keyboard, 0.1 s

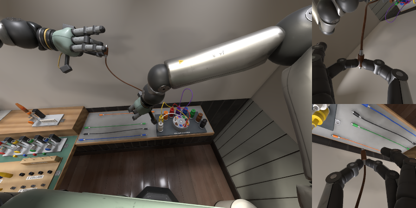R -80 434 367, -31 86 41, -80 0 -60, 2, tips 0 -10 145, 23 41 147, 0 10 147, -23 41 147. L -168 140 388, 97 24 10, -23 63 74, 5, tips 0 6 129, 23 -79 145, 0 -17 130, -23 -89 140. Base. Camera 1514, 0 72 69, 100 0 0

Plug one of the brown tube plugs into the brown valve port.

R> d22 r8 s4 q1 x2 L> d4 f5 k9 q3 j2 x5
